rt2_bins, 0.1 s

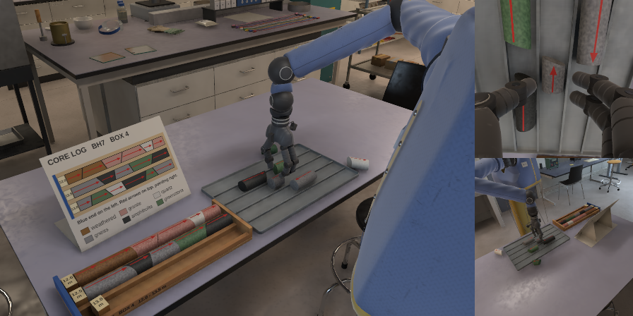R 581 -502 84, 0 0 -100, -94 35 0, 49, tips 0 -36 177, 15 35 178, -15 35 178. Base. Camera 101 650 857, 42 -75 -51, -87 -49 0

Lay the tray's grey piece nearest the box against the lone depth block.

0 128 128 121 128 128 128 173 128 128 128 128 128 128 128 128 128 128 128 128
